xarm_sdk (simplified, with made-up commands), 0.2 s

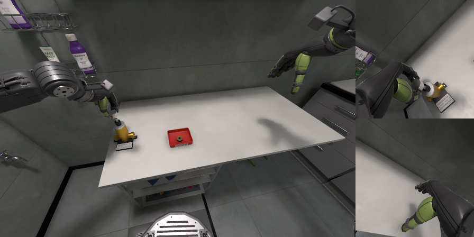R 474 -364 306, 0 0 -100, 100 0 0, 96, tips 15 -12 123, 21 106 124, 4 106 125, -13 107 122, -28 104 102. L 481 262 172, 1 1 -100, -100 2 -1, 24, tips 14 -25 124, 25 -65 126, 6 -64 125, -10 -43 56, -22 -42 51. Camera 104 -2 494, 72 -1 -69, -2 -100 0
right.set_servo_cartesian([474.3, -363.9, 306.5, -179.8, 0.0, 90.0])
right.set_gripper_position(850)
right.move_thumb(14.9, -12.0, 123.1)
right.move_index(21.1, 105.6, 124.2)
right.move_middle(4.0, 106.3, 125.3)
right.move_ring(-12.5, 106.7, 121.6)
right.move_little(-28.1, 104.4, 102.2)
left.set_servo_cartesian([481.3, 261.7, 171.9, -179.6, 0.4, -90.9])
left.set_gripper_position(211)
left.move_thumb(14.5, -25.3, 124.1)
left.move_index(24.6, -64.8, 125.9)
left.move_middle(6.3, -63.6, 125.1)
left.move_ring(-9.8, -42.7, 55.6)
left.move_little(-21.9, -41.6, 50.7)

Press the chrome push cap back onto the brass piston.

right.set_servo_cartesian([474.5, -364.2, 306.5, -179.8, 0.0, 90.0])
left.set_servo_cartesian([477.9, 257.6, 169.2, -179.3, 0.5, -90.9])
left.set_gripper_position(77)
left.move_thumb(16.3, -38.5, 121.0)
left.move_index(23.2, -56.7, 123.8)
left.move_middle(6.2, -58.4, 123.1)
left.move_ring(-10.2, -42.4, 55.9)
left.move_little(-21.5, -41.4, 50.8)
